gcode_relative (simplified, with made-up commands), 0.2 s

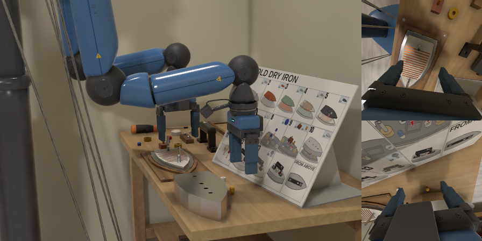R 420 -300 873, 0 0 -100, 0 -100 0, 94. L 338 2 880, -1 0 -100, 99 14 -1, 91. Base. Camera -77 -1615 1296, 25 94 -22, 97 -26 -3

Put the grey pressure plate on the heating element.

T2 G91 G1 X29.2 Y18.2 Z9.9 A0.0 B0.1 C8.0 S90.9
